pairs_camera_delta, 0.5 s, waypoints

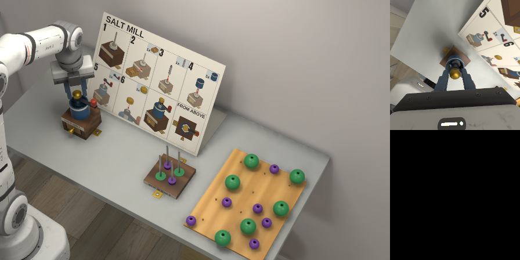R -337 -107 1854, -2 61 79, 96 -20 18, 32. Base. Camera 1563, 2 -61 -79

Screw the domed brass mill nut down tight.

position x=+0 y=-1 z=+0 rotation rx=+0.2 ry=-6.4 rz=-8.4 grip=-15 | base forward=+0 left=+0 turn_left=+0.0
